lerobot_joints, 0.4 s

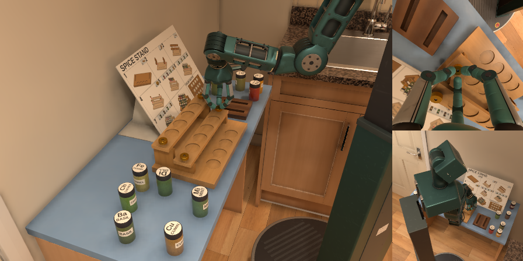R joints -55 13 90 -41 -103 -96, 349 267 96, 0 0 -100, -78 62 0, 15, tips 0 -14 154, 14 8 152, -15 9 154. Torso joints 829. Base. Camera -496 797 680, 73 -38 -57, -48 -88 -3
{"j1.pos": -55.5, "j2.pos": 13.4, "j3.pos": 90.2, "j4.pos": -41.0, "j5.pos": -103.0, "j6.pos": -95.8, "grip.pos": 10, "thumb_x.pos": 0.0, "thumb_y.pos": -13.7, "thumb_z.pos": 153.6, "index_x.pos": 13.9, "index_y.pos": 8.0, "index_z.pos": 151.8, "middle_x.pos": -15.2, "middle_y.pos": 8.8, "middle_z.pos": 154.0, "t1.pos": 828.9, "forward.pos": 0.0, "left.pos": 0.0, "turn_left.pos": 0.0}

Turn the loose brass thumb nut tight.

{"j1.pos": -51.5, "j2.pos": 4.2, "j3.pos": 102.3, "j4.pos": -24.4, "j5.pos": -74.9, "j6.pos": -142.3, "grip.pos": 10, "thumb_x.pos": 0.0, "thumb_y.pos": -13.7, "thumb_z.pos": 153.7, "index_x.pos": 14.0, "index_y.pos": 7.5, "index_z.pos": 151.8, "middle_x.pos": -15.4, "middle_y.pos": 9.3, "middle_z.pos": 154.1, "t1.pos": 829.1, "forward.pos": 0.2, "left.pos": 0.0, "turn_left.pos": 0.0}
